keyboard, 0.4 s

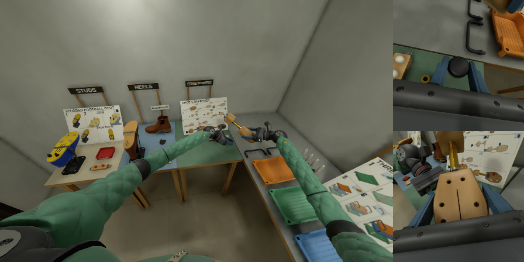R 349 639 696, -82 27 51, 53 0 85, 87. L 259 730 693, 84 54 6, 11 -5 -99, 36. Base. Camera 823, 0 67 75, 100 0 0

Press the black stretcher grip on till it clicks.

R> x10 L> a59 r77 w19 k9 e2 l19 x10
